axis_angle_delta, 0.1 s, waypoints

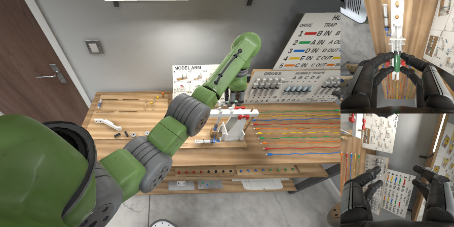R 701 -249 497, 67 66 -34, 15 33 93, 70, tips 18 -43 146, 18 43 146, -18 43 147, -18 -44 146. L 676 33 293, 5 -11 -99, 87 49 -1, 12, tips 18 13 147, 18 -14 146, -18 -14 146, -18 14 146. Base. Head 29 49. Camera 107 37 778, 58 32 -75, 48 -88 0

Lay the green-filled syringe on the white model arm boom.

right position: -0.3 -0.2 0.1; rotation: 0.84 -0.27 0.46 0.2; gripper: 7.0; thumb: 0.1 0.1 0.0; index: 0.0 0.1 0.0; ring: 0.0 0.0 0.0
left position: -0.2 -0.1 -1.4; rotation: 0.41 0.19 0.89 0.3; gripper: 0.0; thumb: 0.0 -0.6 -0.2; index: 0.1 0.9 -0.3; middle: 0.1 0.8 -0.2; ring: 0.1 -0.7 -0.2
base: -0.1 0.0 0.0
head: 0.1 0.0
